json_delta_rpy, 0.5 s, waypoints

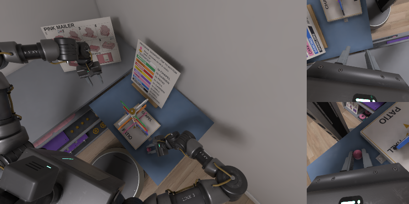R 327 -212 27, -43 56 -70, 79 61 0, 25. L 517 196 241, -19 -17 -97, -67 75 0, 46. Base. Camera 264 -250 961, 36 14 -92, 40 -91 2

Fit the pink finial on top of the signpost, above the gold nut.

{"right": {"position": {"x": 30.4, "y": 31.9, "z": 195.1}, "rotation": {"roll": 0.0, "pitch": 0.3, "yaw": -15.1}, "grip": 0.00}, "left": {"position": {"x": -0.3, "y": 0.1, "z": 0.2}}}
